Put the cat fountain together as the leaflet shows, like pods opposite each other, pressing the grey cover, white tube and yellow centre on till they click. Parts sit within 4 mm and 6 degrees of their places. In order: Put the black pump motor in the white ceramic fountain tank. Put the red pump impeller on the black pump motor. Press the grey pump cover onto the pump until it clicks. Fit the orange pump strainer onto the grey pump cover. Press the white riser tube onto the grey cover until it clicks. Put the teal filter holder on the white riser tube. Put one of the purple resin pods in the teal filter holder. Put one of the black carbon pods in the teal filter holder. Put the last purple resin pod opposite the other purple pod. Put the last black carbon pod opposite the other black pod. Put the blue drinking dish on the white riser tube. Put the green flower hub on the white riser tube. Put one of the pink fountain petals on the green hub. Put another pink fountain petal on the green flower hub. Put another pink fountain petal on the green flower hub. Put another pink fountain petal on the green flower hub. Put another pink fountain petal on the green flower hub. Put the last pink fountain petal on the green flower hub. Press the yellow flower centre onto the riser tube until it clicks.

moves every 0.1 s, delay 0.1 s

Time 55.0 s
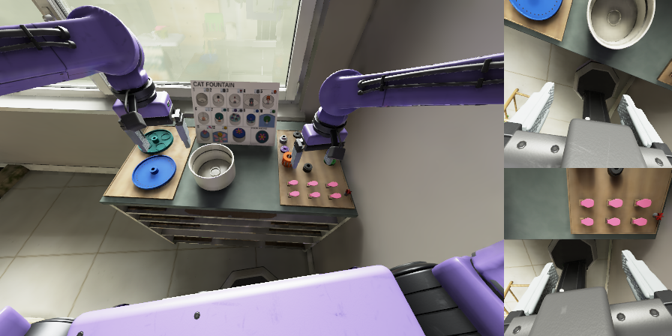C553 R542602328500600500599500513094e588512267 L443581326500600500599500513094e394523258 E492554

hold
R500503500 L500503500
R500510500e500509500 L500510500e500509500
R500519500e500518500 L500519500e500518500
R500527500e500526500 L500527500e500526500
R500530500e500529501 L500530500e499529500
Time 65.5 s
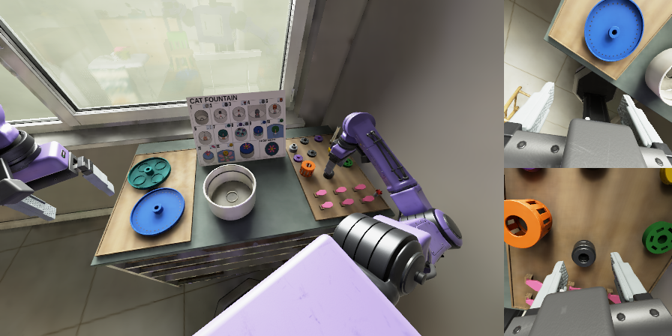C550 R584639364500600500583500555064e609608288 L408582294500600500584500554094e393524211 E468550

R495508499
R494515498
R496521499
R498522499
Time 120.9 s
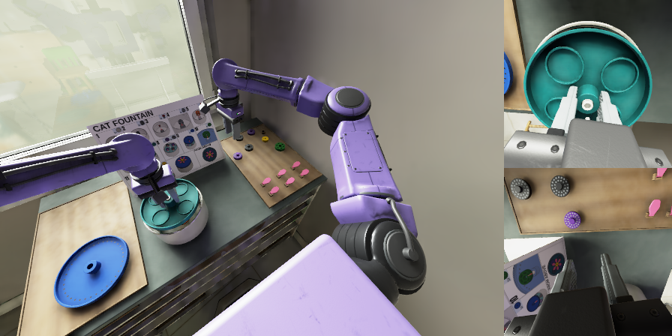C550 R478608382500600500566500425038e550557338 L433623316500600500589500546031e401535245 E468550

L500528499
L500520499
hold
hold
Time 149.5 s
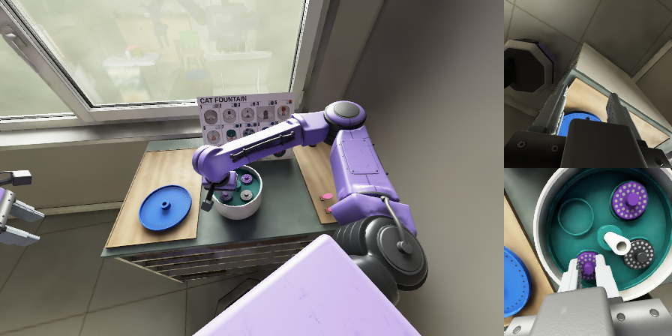C550 R474631330502598521600500493023e554566340 L360609289500600500449500586058e390527215 E468550

R504442502499500500503e509472493
R511428507498500500500e518469490
R520424513497500500500e527469487
R533429522497500500500e539477485
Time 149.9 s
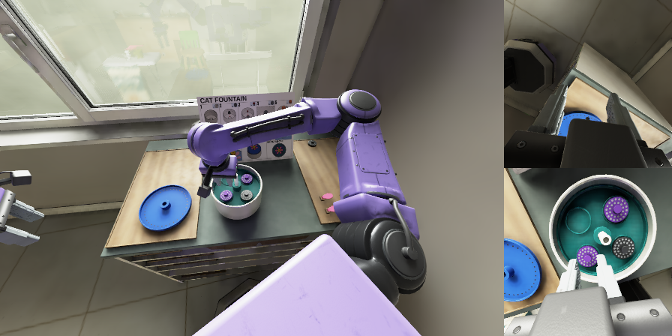C550 R476613331501598520600500493026e557558338 L360608289500600500449500586058e391527215 E468550

R546439531497500500500e547489484
R557456540497500500500e555503483
R565473546497501500503e557514481
R570490549497501500500e557524479
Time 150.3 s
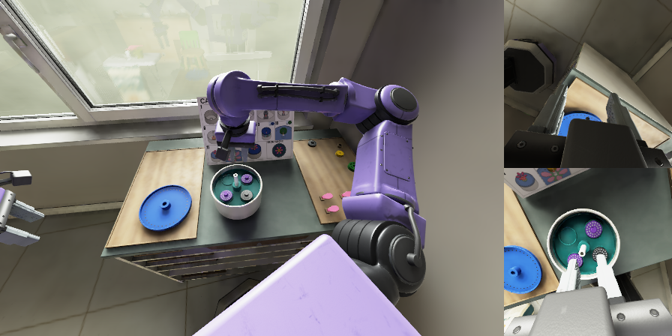C550 R490595341500599517600501494028e571554333 L360609289500600500449500586058e390527215 E468550

R572501550497500499500e552528478
R573507551498500499500e546529477
R572509553498500499500
R571510554498501499500
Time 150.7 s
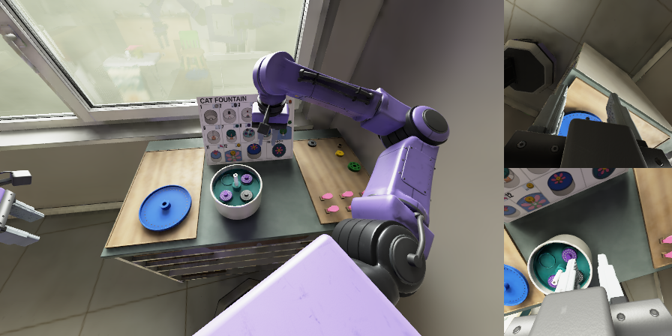C550 R512594357500599514600501493029e588562326 L360609289500600500449500586058e390527215 E468550

R570510556498501499503
R569510558498501499500
R567510559498500499500
R566510561
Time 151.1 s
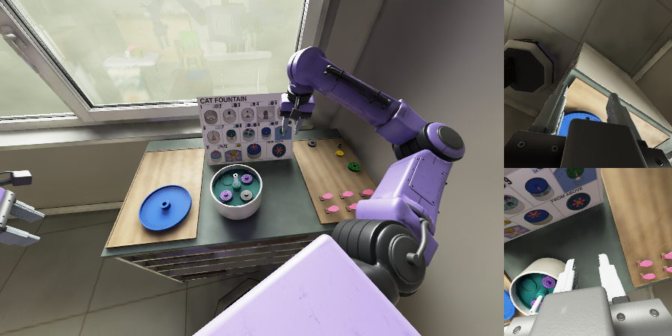C550 R534597374500599511600501493032e597568320 L360609289500600500449500586058e390527215 E468550

R564511562499500499500
R563514562499500499500
R562518562498500500503e486500513
R559528559498500500500e481502517
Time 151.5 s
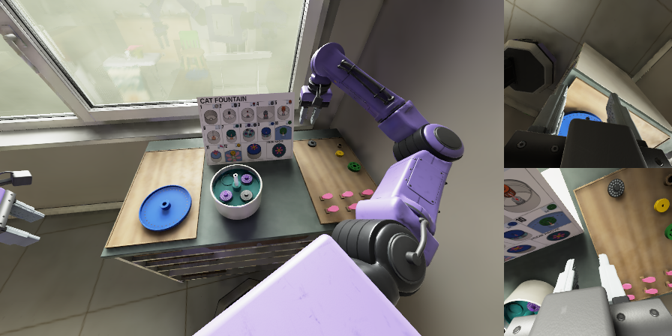C550 R554601394500600508600500493035e597569320 L360609289500600500449500586058e390527215 E468550

R555540555
R547554547499500499500
R540566539499500499500
R530575528499500499500
